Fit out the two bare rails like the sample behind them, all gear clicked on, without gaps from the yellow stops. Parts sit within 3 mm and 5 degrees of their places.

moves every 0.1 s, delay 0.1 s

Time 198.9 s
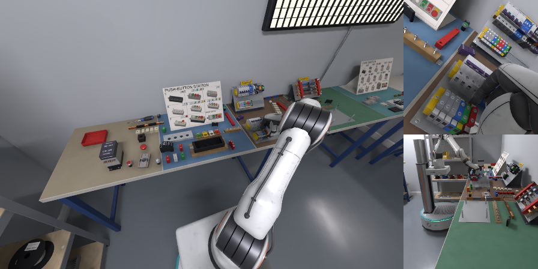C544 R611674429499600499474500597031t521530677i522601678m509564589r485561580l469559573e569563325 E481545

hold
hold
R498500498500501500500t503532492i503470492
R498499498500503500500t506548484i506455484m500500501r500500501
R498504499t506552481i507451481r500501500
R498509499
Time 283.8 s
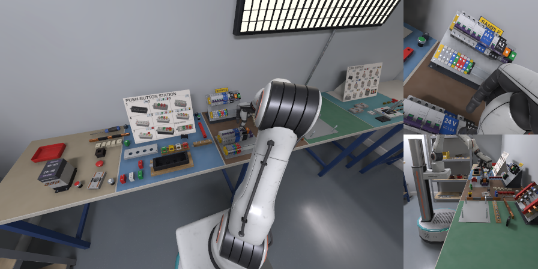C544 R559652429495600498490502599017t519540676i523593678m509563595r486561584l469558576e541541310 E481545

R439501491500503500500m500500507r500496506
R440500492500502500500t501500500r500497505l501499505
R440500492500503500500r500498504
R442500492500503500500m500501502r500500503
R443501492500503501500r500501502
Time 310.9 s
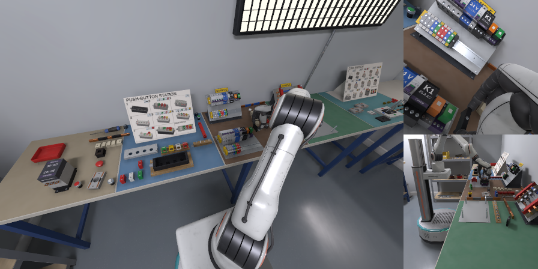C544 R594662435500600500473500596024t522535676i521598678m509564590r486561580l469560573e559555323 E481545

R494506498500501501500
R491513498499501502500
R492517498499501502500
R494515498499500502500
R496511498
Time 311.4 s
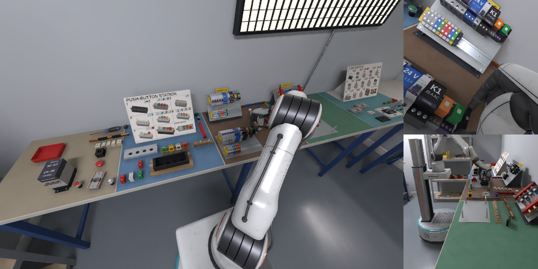C544 R591668434497600499475501597024t522535676i521598678m509564589r486561580l468559572e559556325 E481545

R498507499
R499505499
R499504499
hold
hold
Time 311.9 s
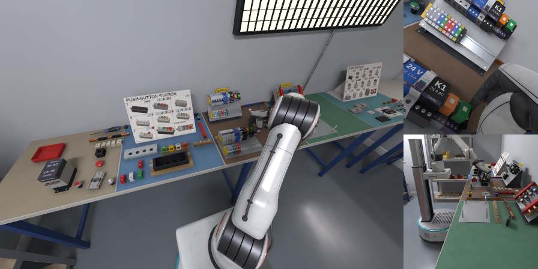C544 R590672434496600498474501597024t521535676i521598678m509564589r486561580l468559572e560558326 E481545

R499505499t503537488i506464488
R499508499t503540487i507461486
R499511499r500500499
R498514499
R498514499500500500500
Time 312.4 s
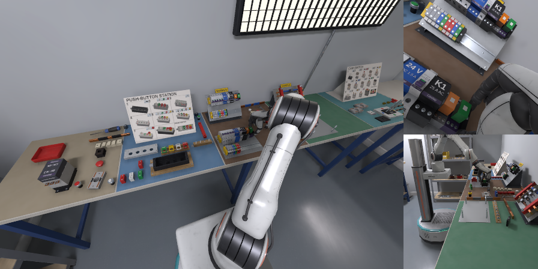C544 R590672435497600499475500597024t522535676i523597678m509564589r486561579l468559572e560558327 E481545

R498515499
hold
hold
R499508498
R499501498
R499498499
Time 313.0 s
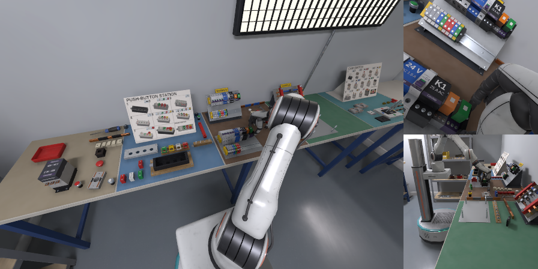C544 R590672435497600499475500597024t522535676i523597677m509564589r486561579l468559572e560558327 E481545

R500496499
R500495499
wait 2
R499497499
R499498499
hold
R499498499
hold
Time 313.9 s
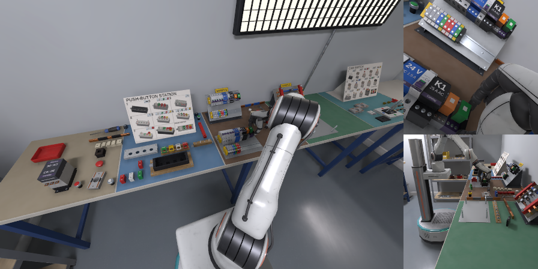C544 R590672434497600499475500597025t522534677i522597678m509564589r486561579l468559572e560558326 E481545

hold
R499499499t501521495i501480495
R499500499t501500500i500499500
Rt500499500i500501500
Rt500499500i501501500
Rt500499500i501502500
R499499499t500498500i501502500
R499494499t500491499i500510500m500499506r500498505l501498505
R499486499t499491499i498510500m500498510
R499472499501500499500t499495500i498507500m500497511r500498510l501497508
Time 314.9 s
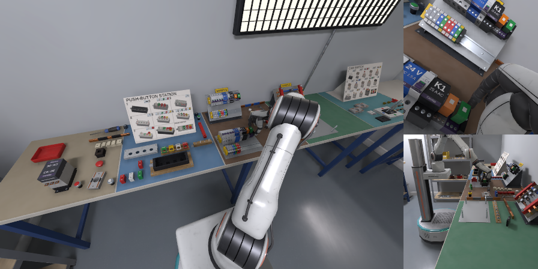C544 R590671434496600499475501597036t522526677i523605678m509563593r486560582l469558574e560558326 E481545

R499461499501500498500i499501500m500500508r500498507l500499505
R498459498501500498500t500502500m499500506r500500505l500500504
R499464498501500498500r500500503l501500502
R499479498t500501500r500500503l501500502
R499492499m500500501l501500502
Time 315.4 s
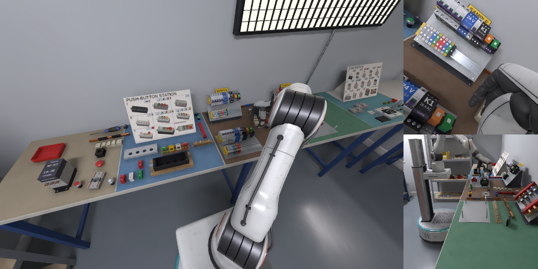C544 R590652435500600501475499597039t522525676i522608678m508561604r486558591l469556581e556551320 E481545

Rr500499502l500500502
hold
Rl501499501
Rl501499501
R501499494
R503499487
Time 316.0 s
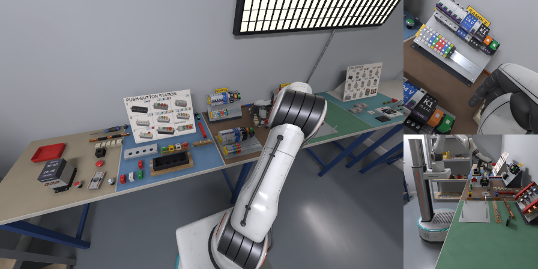C544 R590652434500600500475500597039t521525677i522608678m509561605r486557594l470556584e555551320 E481545

R504499482
R504499482
R503499487
R501499494
hold
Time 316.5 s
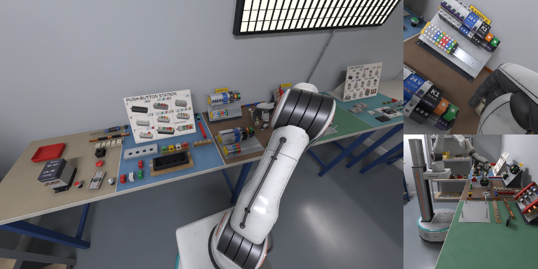C544 R592652427500600501475499597039t521525677i522608678m509561605r486557594l470555584e555547315 E481545

hold
hold
B500499500
B500494500
B501487500
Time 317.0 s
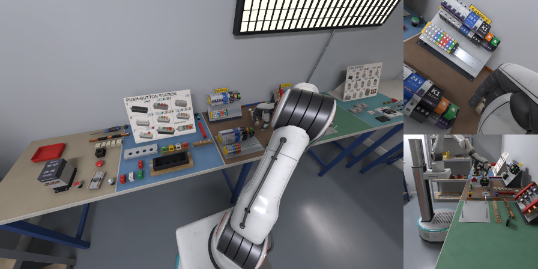C544 R592652427500600500475499597039t521525677i522608678m509561605r486557594l470555584e555547315 E481545

B501480500
B501473500
B502467500
B502461500
B502455500
